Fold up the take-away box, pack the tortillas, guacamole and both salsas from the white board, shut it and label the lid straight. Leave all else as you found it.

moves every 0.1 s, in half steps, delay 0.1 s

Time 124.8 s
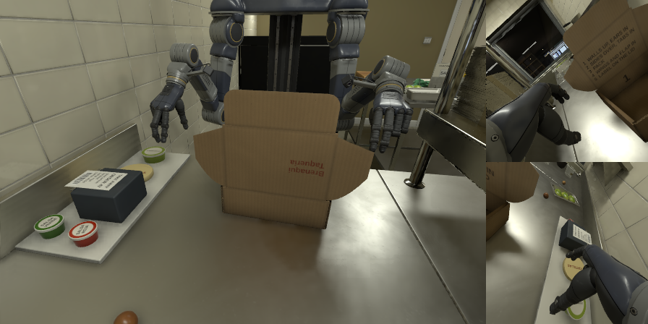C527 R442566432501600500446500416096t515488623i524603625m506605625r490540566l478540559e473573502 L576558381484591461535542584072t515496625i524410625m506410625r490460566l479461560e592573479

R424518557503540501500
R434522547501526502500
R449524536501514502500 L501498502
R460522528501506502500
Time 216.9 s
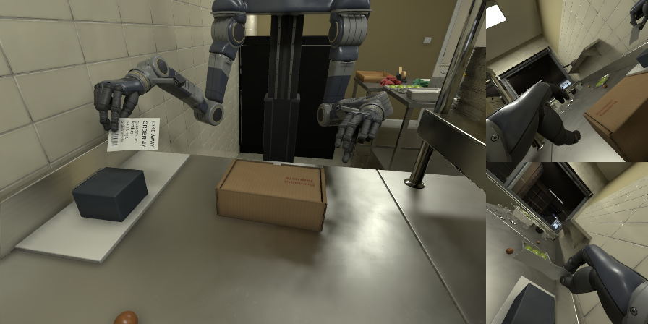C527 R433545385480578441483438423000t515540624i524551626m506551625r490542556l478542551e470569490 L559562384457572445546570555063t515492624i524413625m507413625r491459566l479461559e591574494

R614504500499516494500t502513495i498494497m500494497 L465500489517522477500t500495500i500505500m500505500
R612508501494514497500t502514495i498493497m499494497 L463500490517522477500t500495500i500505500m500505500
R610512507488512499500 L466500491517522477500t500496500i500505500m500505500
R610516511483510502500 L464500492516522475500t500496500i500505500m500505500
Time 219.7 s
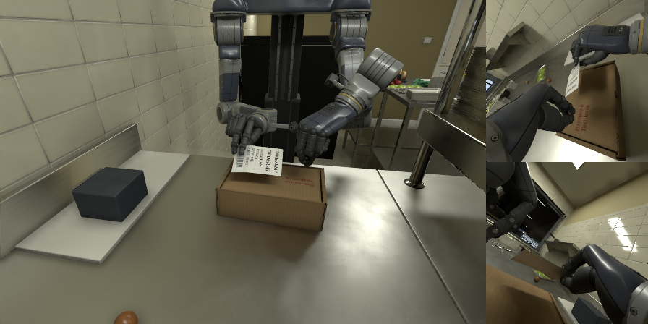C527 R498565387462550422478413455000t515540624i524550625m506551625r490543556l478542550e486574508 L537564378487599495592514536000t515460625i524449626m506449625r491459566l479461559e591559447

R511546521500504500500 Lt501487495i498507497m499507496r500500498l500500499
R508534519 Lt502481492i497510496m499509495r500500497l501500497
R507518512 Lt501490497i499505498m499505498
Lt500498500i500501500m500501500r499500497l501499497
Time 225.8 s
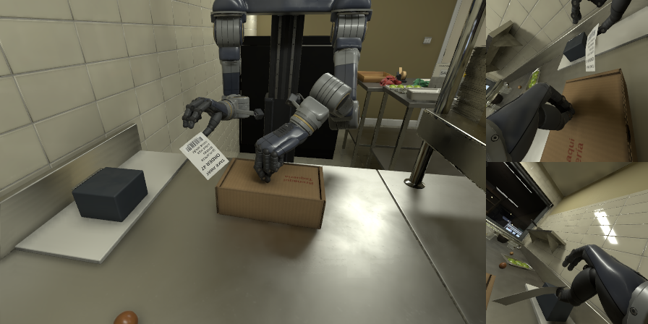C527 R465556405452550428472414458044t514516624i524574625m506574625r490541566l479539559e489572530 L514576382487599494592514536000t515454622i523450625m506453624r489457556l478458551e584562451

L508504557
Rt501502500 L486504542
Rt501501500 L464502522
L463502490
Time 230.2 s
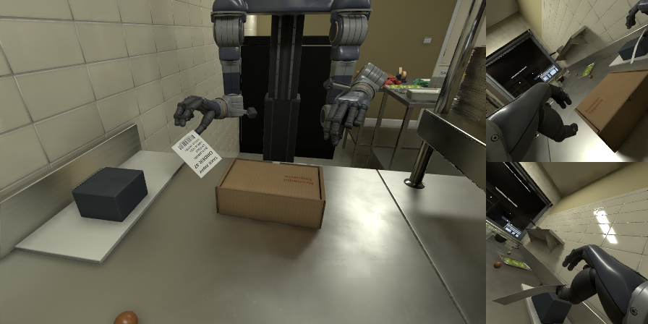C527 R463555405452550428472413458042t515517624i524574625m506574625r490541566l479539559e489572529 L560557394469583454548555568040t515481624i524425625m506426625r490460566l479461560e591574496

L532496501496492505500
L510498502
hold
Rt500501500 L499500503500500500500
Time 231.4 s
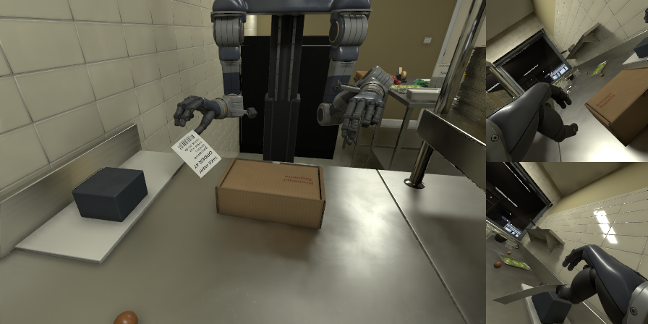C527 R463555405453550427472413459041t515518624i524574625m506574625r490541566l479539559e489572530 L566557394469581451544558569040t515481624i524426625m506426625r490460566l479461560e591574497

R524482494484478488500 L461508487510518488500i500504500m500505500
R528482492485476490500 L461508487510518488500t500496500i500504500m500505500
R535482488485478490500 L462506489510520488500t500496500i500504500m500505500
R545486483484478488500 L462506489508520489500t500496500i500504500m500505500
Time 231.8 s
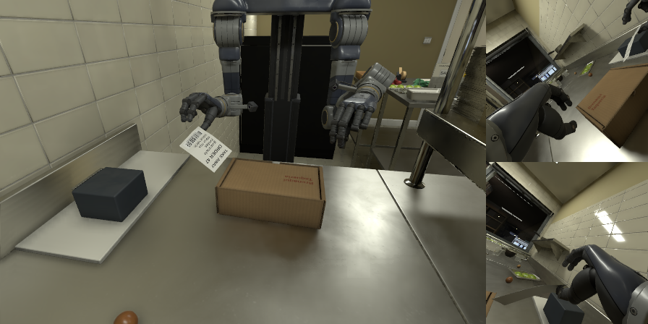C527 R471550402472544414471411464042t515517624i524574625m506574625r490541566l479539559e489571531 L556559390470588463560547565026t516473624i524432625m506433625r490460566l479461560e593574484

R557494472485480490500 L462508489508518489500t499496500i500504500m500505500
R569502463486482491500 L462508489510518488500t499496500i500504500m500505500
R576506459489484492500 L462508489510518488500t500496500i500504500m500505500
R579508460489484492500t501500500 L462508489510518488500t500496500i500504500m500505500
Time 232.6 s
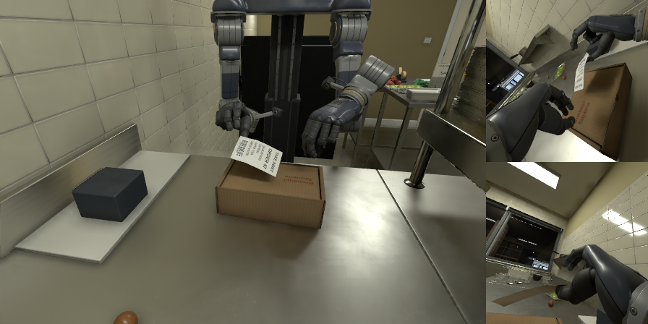C527 R499554387498531405467410471042t515517624i524574625m506574625r490541566l479539559e486574518 L541563385478596483582527550007t515465624i524441625m506445626r490460566l479461560e592567461

R496554518 L463508490509518491500t500495500i500504500
R491544521 L466506491507516492500t500495500i500505500
R492532518 L469506494507514492500t500496500i500505500
R493522513t499500500 L476504493507512492500t500498499
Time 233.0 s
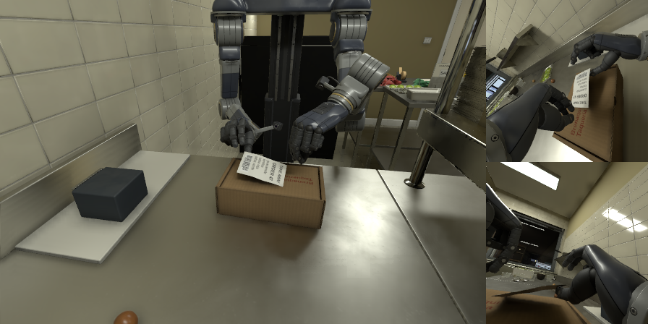C527 R499566391499530405467410472042t515517624i524574625m506574625r490541566l479539559e486573522 L533565382484598492590518541000t515459625i524446625m506449626r490460566l479461560e590562451

R497510506 L486502496t501490496i498503498m500505497r500500499l500500499
L496500500t502478491i497508496m499511494r500500497l500500497
Lt503475489i497510495m499512493l501500497
Lt501485494i499506497m500507496r500500497l501499497
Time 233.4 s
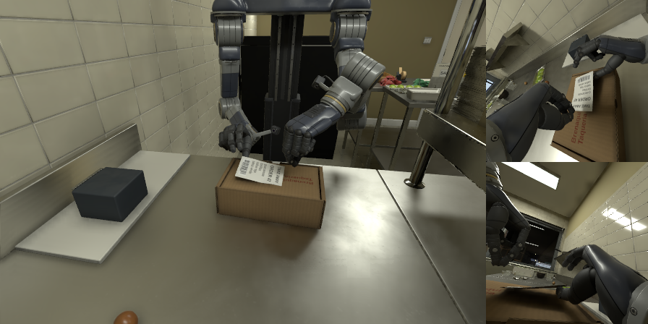C527 R498568392499530405467410472042t515517624i524574625m506574625r490541566l479539559e486573523 L530566381487599495592514537000t515454623i523448625m505451625r490460564l478461558e589561449

Lt501496499i499502499m501502499r500500497l501499498
R499500503 Lt499501500i500501500m501499501l501499498
Lt499501500i500501500r500500497l500500498
L501498502500502500500r500499498l500499498
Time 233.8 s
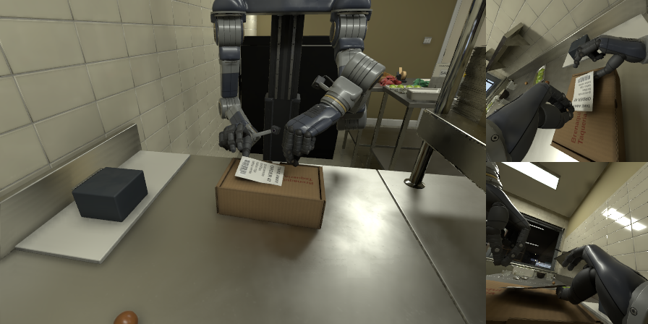C527 R498568392499530405467410472042t515517624i524574625m506574625r490541566l479539559e486573523 L530566381487599495592514537000t516455623i524446625m505451625r490460560l479460555e589561449

Ll500500499
Lr500499500l500500501
Rt501500500 Lr500499501
Lt499500499
L488504504r500500501
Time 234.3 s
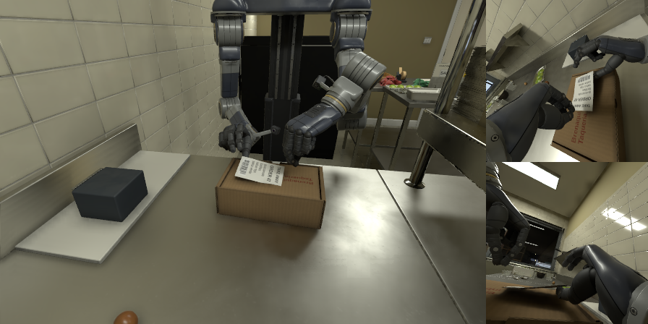C527 R498568392499530405467410472042t515517624i524574625m506574625r490541566l479539559e486573523 L531566381487599495592514537000t516455623i525446625m505451625r490458560l478460555e589560449

L469512505i499502499m500499500
L457526509m500499500
L458538511
L472542508
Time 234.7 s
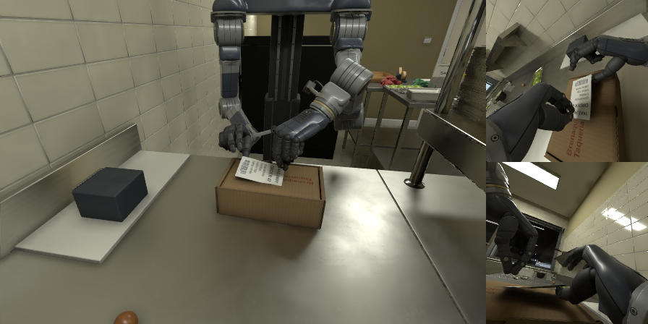C527 R498568392499530405467410472042t515517624i524574625m506574625r490541566l479539559e486573523 L523571382487599495592514537000t516456623i524447625m505451625r490459560l478460555e587561450

Rt499500500 L488536507
L498522505
L503510505
Lt501487495i498507497m499506497
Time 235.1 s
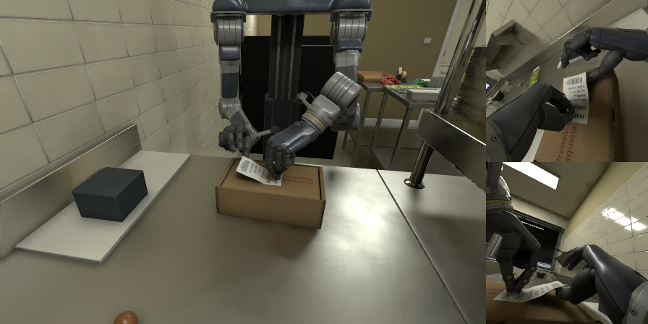C527 R498568392499530405467410472042t515517625i524574625m506574625r490541566l479539559e486573523 L521576383486599494592515537000t516455622i524446625m505450624r490459560l478460555e586563453

Lt503475487i496514494m499512493r500500499
Lt504469483i496517492m499515491r500499498l500499498
L505504513m499513492r500499497
Rt500501499 L509504534l500499498
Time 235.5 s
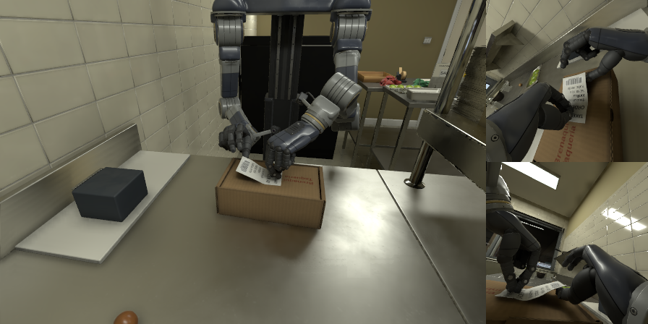C527 R498568392499530405467410472042t515517625i524574625m506574625r490541566l479539559e486573523 L521576384486599495592515536000t516453622i518445625m506455622r490458559l478459553e587563454

Lr500499498l500499498
L498504492
L490504464r499499498
L485502451
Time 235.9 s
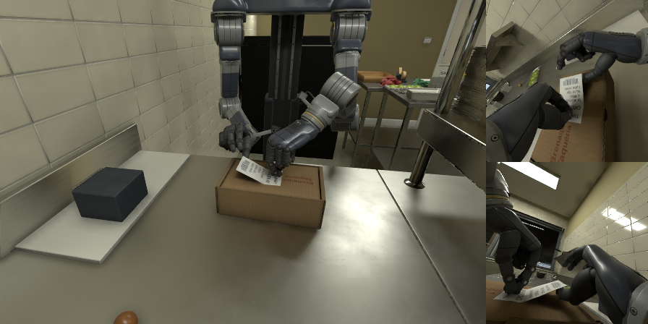C527 R498568392499530405467410472042t515517624i524574625m506574625r490541566l479539559e486573522 L521576383486599495592515536000t516453622i518445625m506455622r490457556l478458551e586563453

L475504461499498498500
Rt499501501 L459504488
L462504518
L482506543
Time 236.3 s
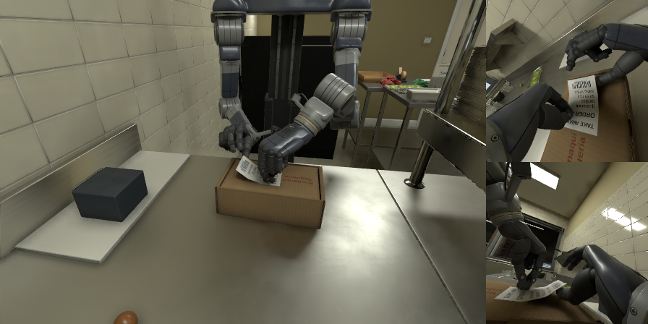C527 R498568392499530405467410472041t514518624i524574625m506574625r490541566l479539559e486573523 L514576379487599494592515537000t516453622i518445625m506455622r489457556l478458551e583560449

L503506557
Rt500501500 L510506561
Rt501501500 L506506545t502478488i503516493m499507495r500499498l500499498
L495506516t501486493i504511496m499503498
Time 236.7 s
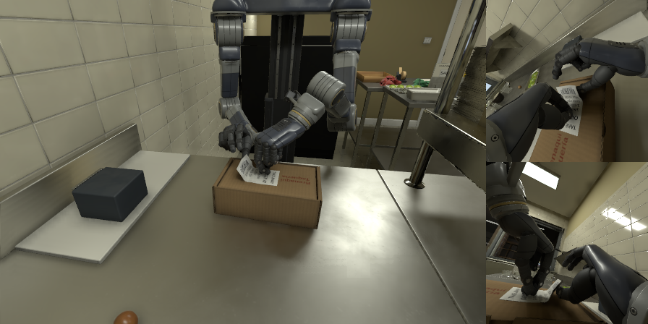C527 R498568392499530405467410472042t514517625i524574625m506574625r490541566l479539559e486573523 L514576390486599494591515537000t516452622i519445625m506455622r489457555l478458551e585565456

R496498502 L491506500t500495497i503506498m499500500r500499498
R488500504 Lt499503500i501500500m499496502r500499499l500500499
R482500505t500502499 L496504502t499503500r500501502l501501501
R480498506 Lm500497502r500501504l501502503
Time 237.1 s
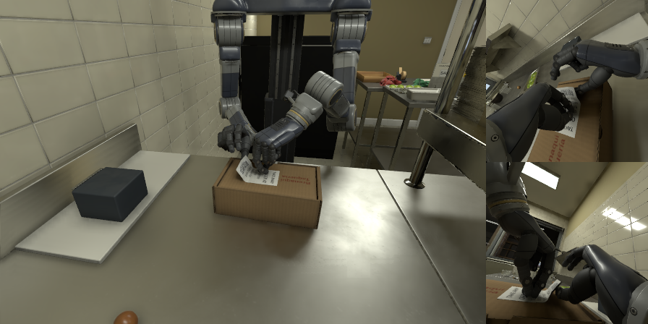C527 R496568392499530405467410472044t516515625i524574625m506574625r490541566l479539559e486573523 L513576389487599494592515537000t516455622i524446625m505453623r490456554l477457549e584564455

R483498507 Li500499501r500502505l501502504
Ll501502503
R496496505t498506500 Lr500501502l501501502
Rt498507500
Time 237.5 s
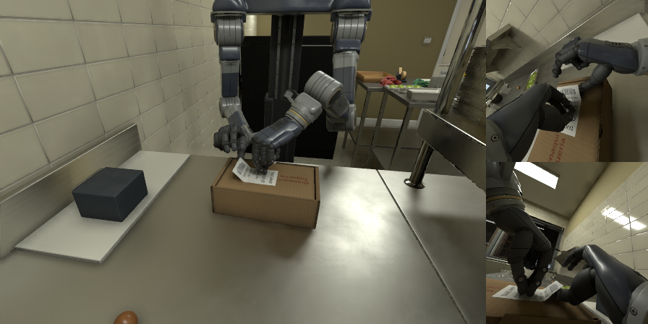C527 R494568393499530405467410472045t516514625i524574625m506574625r490541566l479539559e486573524 L513576390486599494592515537000t516455622i524446626m505452624r490458559l478460554e584564455

Lr500500501l501500501
R496496502502500508500t497507499 Li500501500
R495494503506500520500t497507499 Lr500500501l500500501
R493492504508500528500
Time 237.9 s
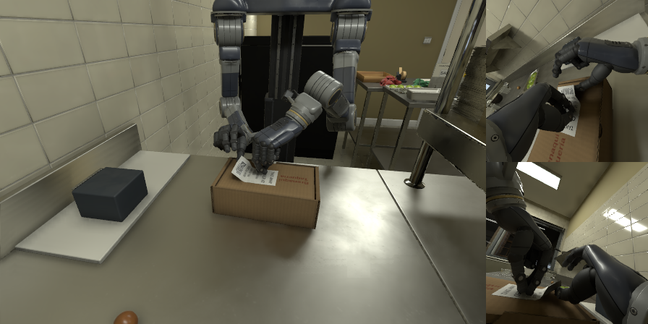C527 R494568393496533406476408469044t516516625i524574625m506574625r490541566l479539559e486573525 L513576390486599494592515537000t516455622i525445626m505452624r490458560l479460555e584564455

R493492504507502530500t496507499 Lt498501500i499501499
R493492504506502533500 Li499502499
R493492504508500532500t496508499
R495494503506500524500
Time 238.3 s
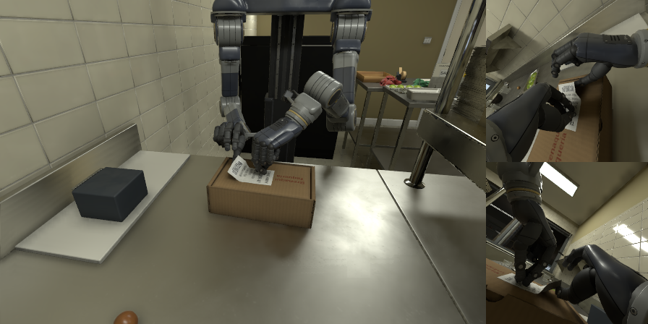C527 R493568393489536407495407464042t516517625i524574625m506574625r490541566l479539559e486573526 L513576389486599494592515537000t516455622i524445626m505452624r490458560l478460555e584564455

R495494503502500512500t496506499
R497496504500500504500 Li499503499m500499501
Rt495505499
hold
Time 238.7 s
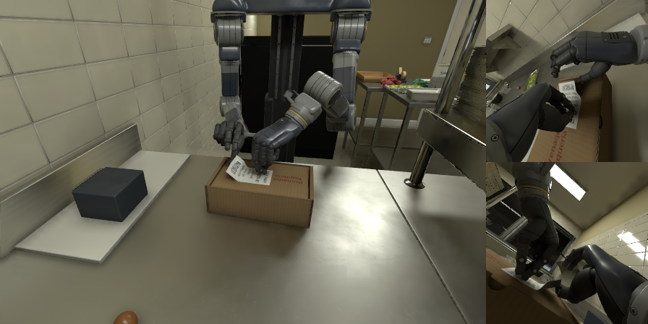C527 R492567393487536408500407463040t516519625i524574625m506574625r490541566l479539559e486573527 L513576389486599494592515537000t516455622i524445626m505453624r490458560l478460555e584564455

Rt495504499 L504506503i499503499m500498501
L504508503i499503499
Rt495503499 L504510503502500499500
Rt496502499
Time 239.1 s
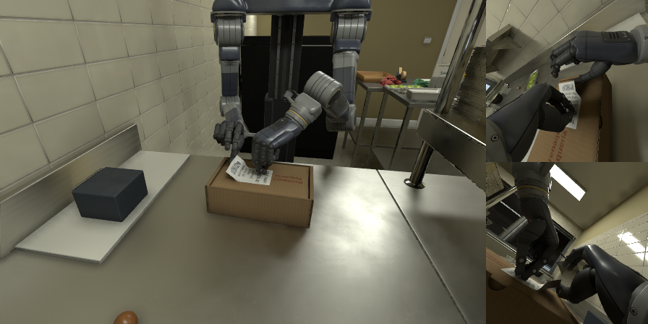C527 R492567393487536408500407464038t511522624i524574625m506574625r490541566l479539559e486573527 L513576390486599494592515537000t516455622i523445626m505453624r490458560l478460555e584564455

Rt501499500
Rt504498501e487500498
hold
Re485500497
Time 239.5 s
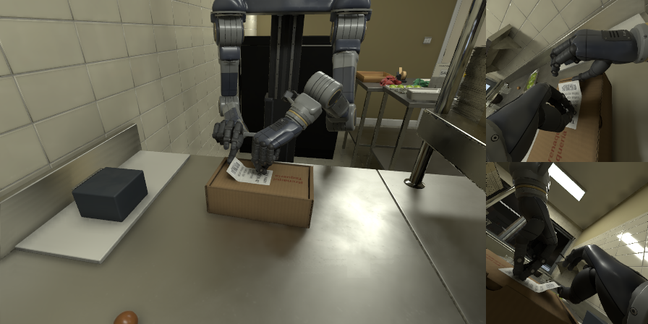C527 R492567393487536408500407464039t514520624i524574625m506574625r490541566l479539559e485573526 L513576390486599494592515537000t516455622i523445626m505453624r490458560l478460555e584564455

hold
Re485500497
hold
R497498499506500499500
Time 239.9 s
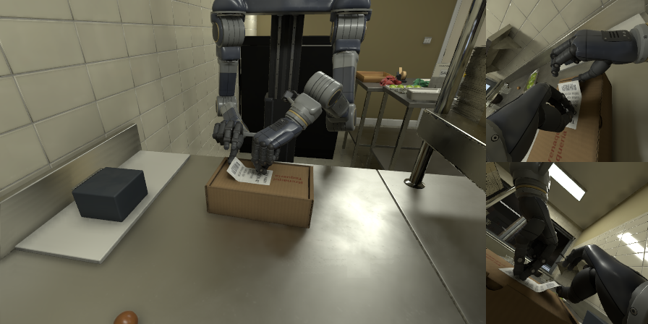C527 R492567393487536408500407464040t515520625i524574625m506574625r490541566l479539559e482572526 L513576390486599494592515537000t516455622i523445626m505453624r490458560l478460555e584564455

R491496500512502498500
R491494500514500497500
R491496500513500495500
R492496498512500496500
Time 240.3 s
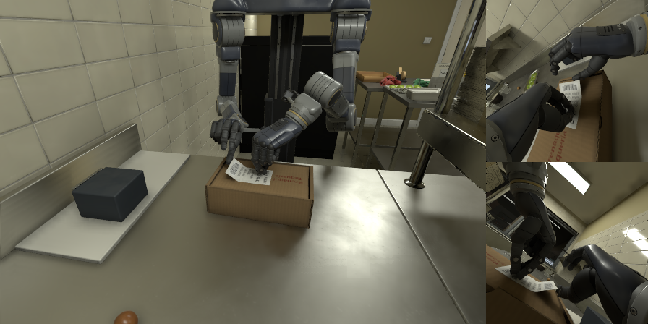C527 R490567393488545412497411455039t515520625i524574625m506574625r490541566l479539559e483572527 L513576390486599494592515537000t516455622i523445626m505453624r490458560l478460555e584564455

R493496499512500498500
R491496500514500497500
R493494499512500496500
R497496499506500499500
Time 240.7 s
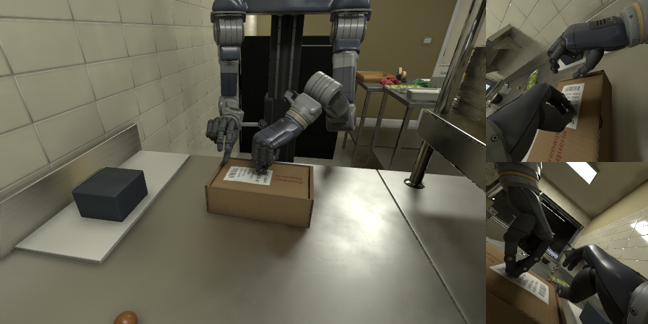C527 R488566393489554416495416447039t515520625i524574625m506574625r490541566l479539559e486573526 L513576390486599494592515537000t516455622i523445626m505453624r490458560l478460555e584564455

hold
hold
hold
R495486507502500499500 L487506509
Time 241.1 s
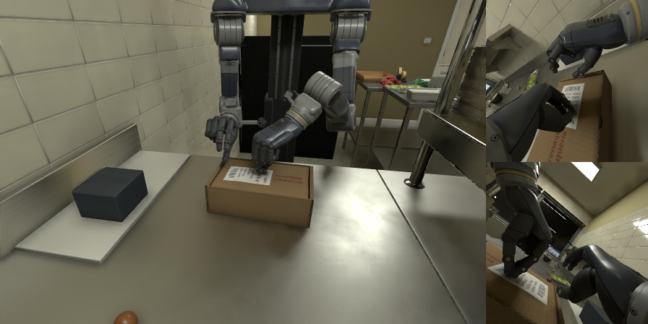C527 R488566393489554417495416446039t515520625i524574625m506574625r490541566l479539559e486573526 L513576390486599494592515537000t516455622i523445626m505453624r490458560l478460555e584564455

R490472515505500497500e489500506 L472504515501502497500
R482464521506498499500e480498509 L471502497t499501500
R477462528508498498500 L482502466
R468466533508500498500 L489502449
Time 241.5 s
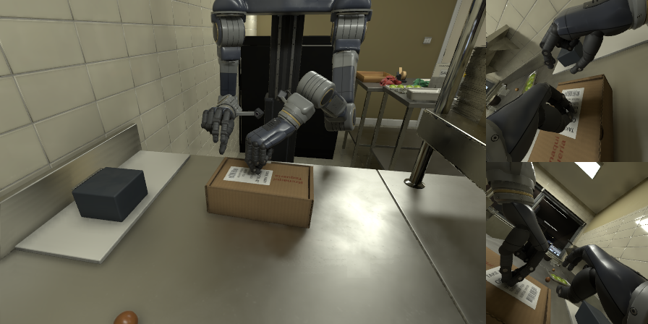C527 R484559397490558419494419442039t515520625i524574625m506574625r490541566l479539559e482572528 L508576387487599495592514536000t516456622i523447625m505453624r490458561l478460555e582562452

R463470536506498499500 L489502449t500489496i499506497m500502498
R461474537505498497500 L470504473t502477489i497513494m500509494r500500499l501500499
R463478536505500497500 L449504502t503470484i496516492m499512492r500499498l501499498
R465480532 L465504532r500499497
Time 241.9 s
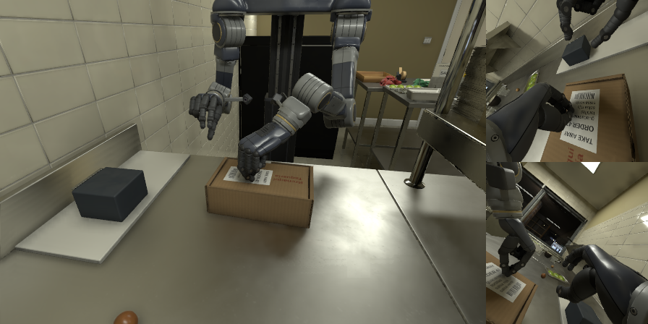C527 R475553404492562422494422438039t515520625i524574625m506574625r490541566l479539559e475570534 L501576381487599495592514536000t516452621i524448624m506454622r490458560l479460554e577557446

R469482530502500499500 L497504549t503472485i495515493l500499498
R476484527502500499500 L519502556t502478487i493510495m498508495r500499497l500499498
R484488520503500501500 L519502553t501481489i494508496m499504498
R492494511 L489502542t501489493i497507497m499500500r500499498l500499498
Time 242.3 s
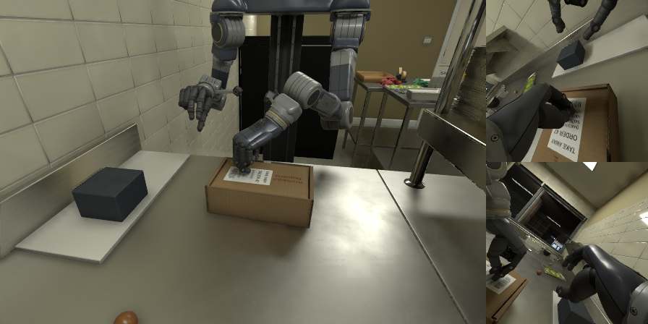C527 R469550410492564423494423437039t515520625i524574625m506574625r490541566l479539559e468566538 L502577392487599494592514536000t515446619i523450624m505460618r490457556l478458551e580562453

L456502524t500496497i500504499m499495503r500499498
L455500492t499505501i501499501m499492505r499499498l500499498
L474500464t499511503i501496503m500490506l500500499
L489502449r500501502l501501502
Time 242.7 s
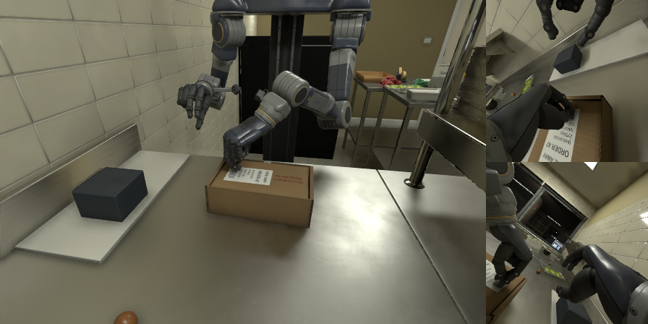C527 R469550410492564423494423436039t515520625i524574625m506574625r490541566l479539559e468566538 L494576391487599495592514536000t515447619i524449625m505459619r490456554l478457549e576559450

L495502448i501497502r500502504l501502503
L499504464t497508502i501498501m499490506r500502504l501502504
Lt497508502r500501503
Li501498500
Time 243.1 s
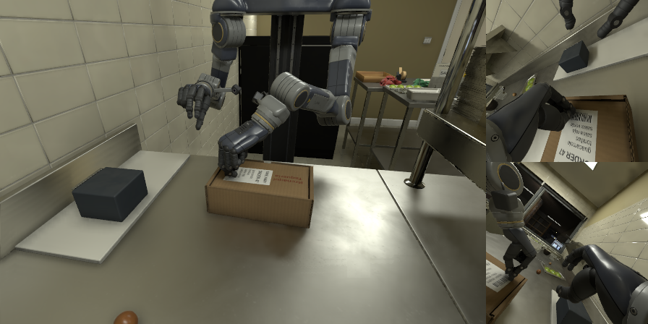C527 R469550410492564423494423436039t515520625i524574625m506574625r490541566l479539559e468566538 L492576383487599495592514536000t516449618i526448626m505460619r490458559l478460553e573555446

R501498502 Lt496508502i501497501r500500501l500500501
Lt496509502m498490507r500500501
L504502500
L504488500t496508502
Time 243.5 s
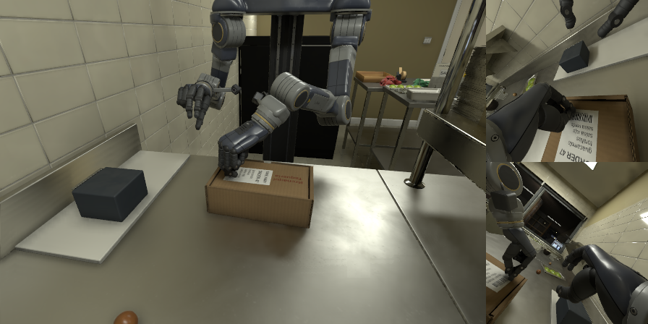C527 R469550410492564423494423436039t515520625i524574625m506574625r490541566l479539559e468566538 L492576383487599495592514536000t516450618i526448626m505460619r490458560l478460554e573555446

L505468502i501496501m497489507
L521448505497494504500t495513503i502493501m498486506r500501501l501500501
L543440509495490507500t495523503i501487502m499480504r500500502l501501503
L576454516490482512500t497528502i500486501m499477502r500499503
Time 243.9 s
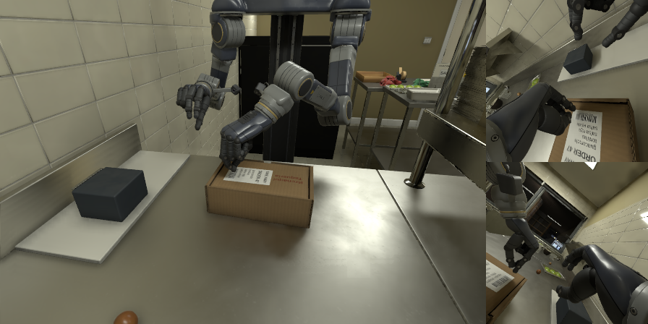C527 R468550410492564424494423436039t515520625i524574625m506574625r490541566l479539559e468566538 L497567384485599492590517539004t512462621i527442628m502445626r490459561l479460555e575556446

L602474520488474516500t500521501i500483501m500481500r500499503l500502503
L614484523487472518500i499486499m501488499r500500502l500500502
L616486522486472516500t502503501i498494498m502495499l500500502
L614486523486472516500i499494498m502498499r500501501
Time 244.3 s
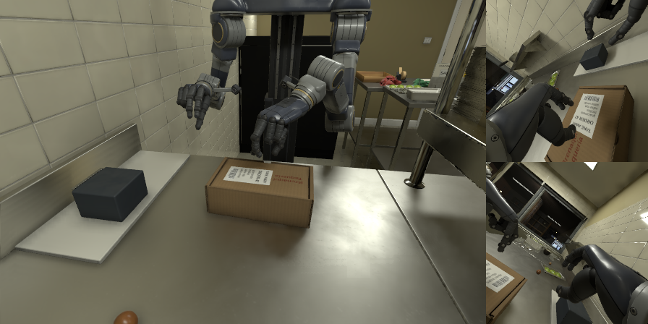C527 R469550410492564423494423436039t515520625i524574625m506574625r490541566l479539559e468566538 L520562388475594478577533554042t512483622i525427628m503425626r490458564l479461559e587568463

L612486524486470516500t502499501i499497498m502500499
L612488524486470516500i500498499m502500500r500501501
L612488522486472516500t501499501i499500499r500501501
L603488520488474516500
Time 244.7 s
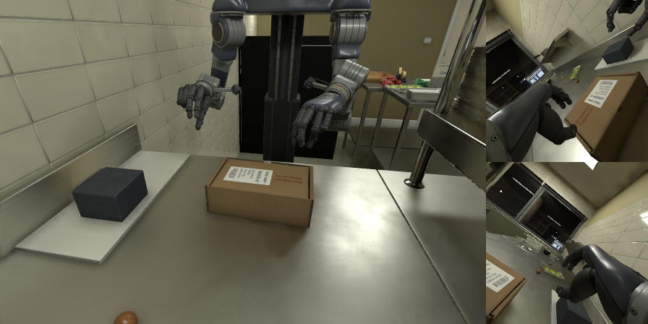C527 R469550410492564423494423436039t515520625i524574625m506574625r490541566l479539559e468566538 L544558393470587462559548565042t514482623i525425626m506425626r490459565l478461559e592574486

L589490518490478515500
L574492515490482512500t501499501i500501499m501501500
L560494511491484509500
L536496508496490505500
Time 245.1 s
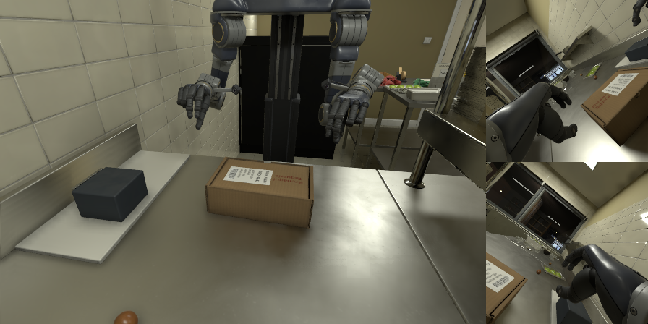C527 R469550410492564423494423436039t515520625i524574625m506574625r490541566l479539559e468566538 L561556396469581451543559569040t514481624i524426625m507426626r490460566l478461559e591574501

L514500504
hold
hold
hold
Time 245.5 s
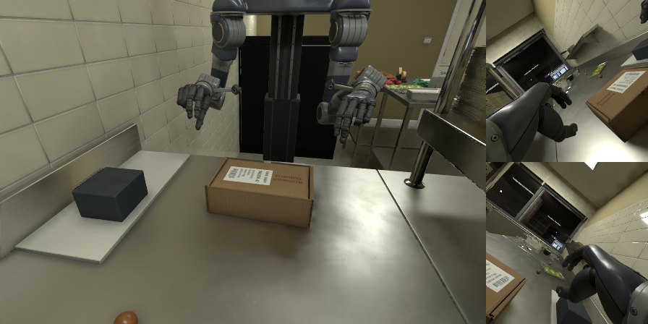C527 R469550410492564424494423436039t515520625i524574625m506574625r490541566l479539559e468566538 L562556396469581450542559569040t515481624i524426625m507426626r490460566l479461559e591574502

L499498503
hold
hold
hold
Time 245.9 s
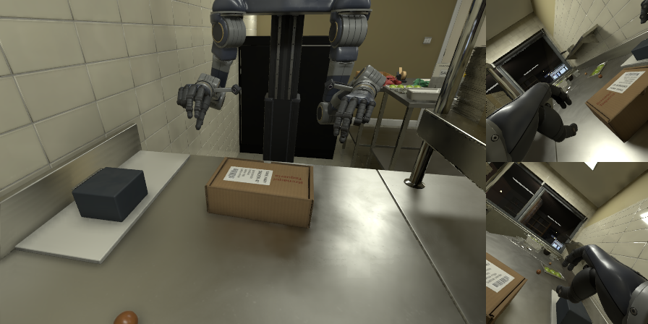C527 R469550410492564423494423436039t515520625i524574625m506574625r490541566l479539559e468566538 L562556396469581450542559569040t515481624i524426625m507426626r490460566l479461559e591574501

hold
hold
hold
hold
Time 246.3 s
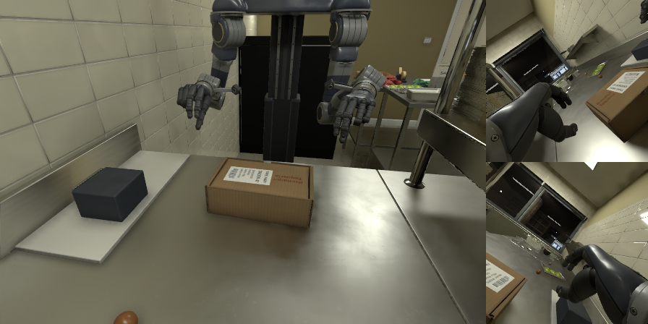C527 R469550410492564423494423436039t515520625i524574625m506574625r490541566l479539559e468566538 L562556396469581450542559569040t515481624i524426625m507426626r490460566l479461559e591574501

done
